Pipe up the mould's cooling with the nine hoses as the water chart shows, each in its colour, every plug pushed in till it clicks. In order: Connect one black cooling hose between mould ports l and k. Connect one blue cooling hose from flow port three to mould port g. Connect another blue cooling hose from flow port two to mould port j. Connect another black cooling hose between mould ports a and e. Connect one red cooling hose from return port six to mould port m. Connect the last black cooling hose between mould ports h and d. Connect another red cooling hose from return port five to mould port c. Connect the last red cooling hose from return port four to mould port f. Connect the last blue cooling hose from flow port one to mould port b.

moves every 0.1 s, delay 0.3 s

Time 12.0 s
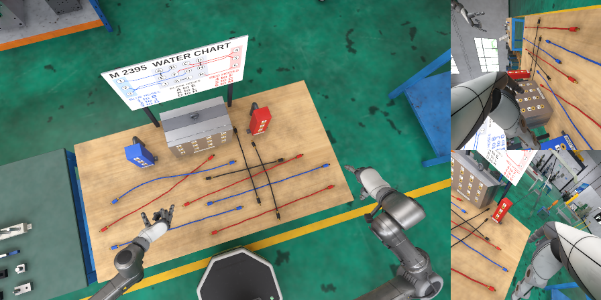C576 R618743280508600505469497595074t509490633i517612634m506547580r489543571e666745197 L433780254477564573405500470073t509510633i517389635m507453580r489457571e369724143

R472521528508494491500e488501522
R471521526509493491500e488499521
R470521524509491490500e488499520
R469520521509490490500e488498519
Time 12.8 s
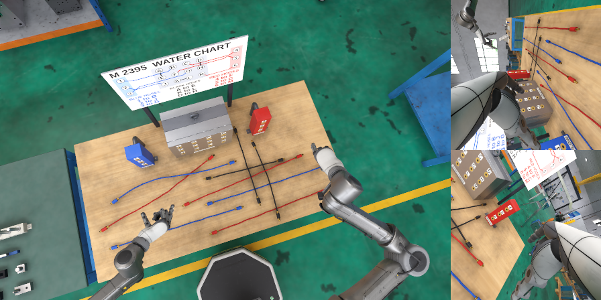C576 R596762307531591528451490587074t509490633i517612634m506547580r489543571e657743214 L433780254477565573405500470073t509510633i517389635m507453580r489457571e369724143

R475516506507488490500e491492512
R477515503506488491500e492493510
R479515501505488492500e492494510
R482513500505489492500e493493509
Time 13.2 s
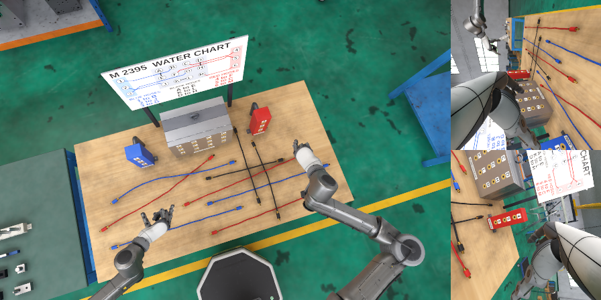C576 R584770314540580544435491576074t509490633i517612634m506547580r489543571e652740221 L433780254477565573405500470073t509510633i517389635m507453580r489457571e369725143

R486512499504490493500e495494508
R489510498503492494500e496495506
R491508498502494495500e494496506
R494505498501495497500e497498504
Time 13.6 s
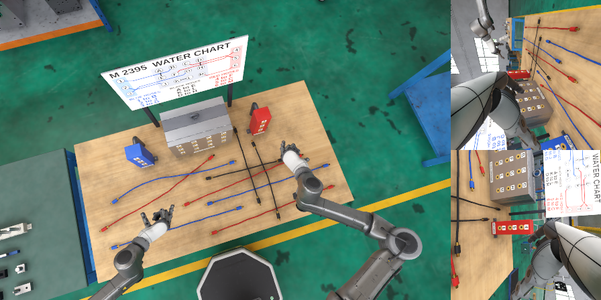C576 R575776316542570557423495563074t509490633i517612634m506547580r489543571e649736225 L433780254477564573405500470073t509510633i517389635m507453580r489457571e369724143

R496503498501496498500e498499502
hold
hold
hold
